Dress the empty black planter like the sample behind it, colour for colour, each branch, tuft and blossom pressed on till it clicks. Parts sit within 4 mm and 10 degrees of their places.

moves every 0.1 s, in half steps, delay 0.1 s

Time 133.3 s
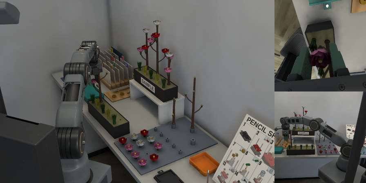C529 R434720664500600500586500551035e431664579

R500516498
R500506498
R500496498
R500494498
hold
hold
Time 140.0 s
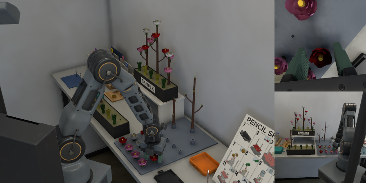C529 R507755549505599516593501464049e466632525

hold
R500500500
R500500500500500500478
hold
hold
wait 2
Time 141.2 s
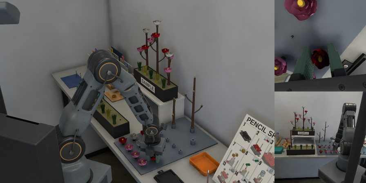C529 R507752549505599516593501464029e463630524

R470440543
R455440565
R447442578500498500500
R441448585
R439452586
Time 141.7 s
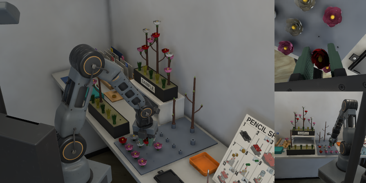C529 R499739561506599516593500464029e450625523

R439456588
R438458590
R438460590
R440460591502498500500
R440460593
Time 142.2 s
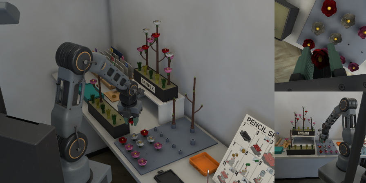C529 R482726586506599515594500465029e439623526

R438460592500498502500
R438462592500498502500
R438462590
R438462590
R438462590502498500500
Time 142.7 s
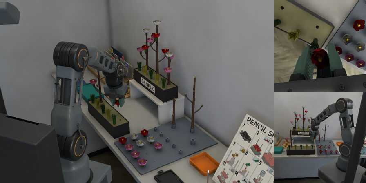C529 R466716610506599515594500466029e437625534

R440462593
R440462593
R440464591
R441466587
R449474578500498500500
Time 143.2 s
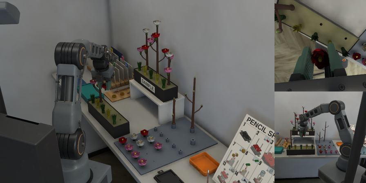C529 R450706633506599516594500467029e434630547

R457484565
R471500545
R480510529
R491508515
hold
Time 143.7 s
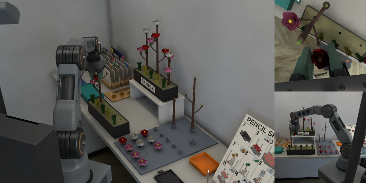C529 R441705646506599515595499468029e432636556

hold
hold
hold
R500510500
R500520500
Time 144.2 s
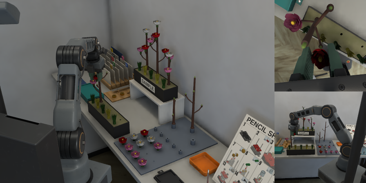C529 R441705646506599516595500468029e432636556

R498522500
R500518500
R500516500
R500518500
R500524500
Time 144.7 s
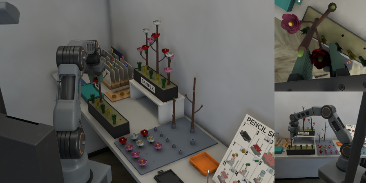C529 R441709646506599516595500468034e432637557

R500528500
hold
hold
R500510500
R500500500
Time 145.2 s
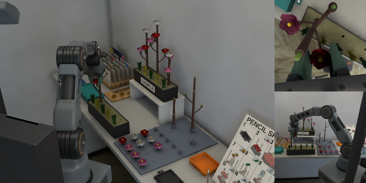C529 R441710646506598517595500468036e432637557

R500496500
hold
hold
R500496500500500500512
hold
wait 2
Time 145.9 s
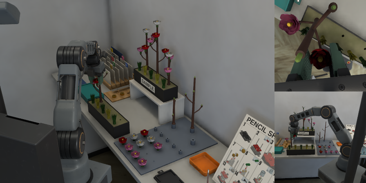C529 R441709647506599515595500468042e432637557

R500500498
hold
R500498498
R499480496
R499462494
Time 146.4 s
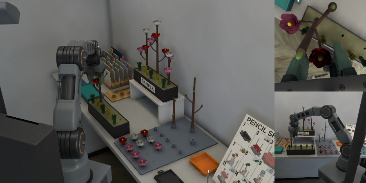C529 R441708646506599515595499468048e432636556

R505454487
R515462474
R535478456500504500500
R552494439500508500500
R567510427500510500500
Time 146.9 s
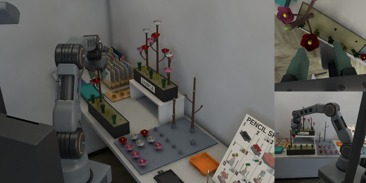C529 R446700639506599516594500466048e432632551

R572524422500514500500
R574534422500516500500
R574540422500518500500
R573542424498518500500
R571544426498520500500
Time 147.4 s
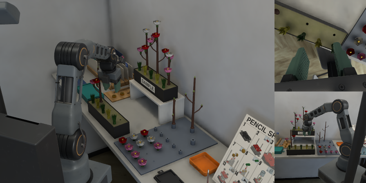C529 R464708619508599515589500454048e436626538

R571546426500522500500
R573548426500522500500
R573548426500520500500
R571550426498520500500
R571550426498520498500
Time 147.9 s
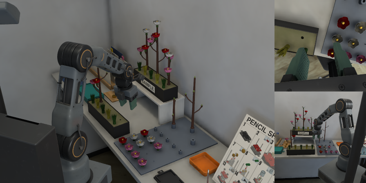C529 R485721598510599513577501437048e442625531

R571550426500520498500
R570550428500520500500
R570548428500518500500
R570550430498514500500
R565550433498512500500
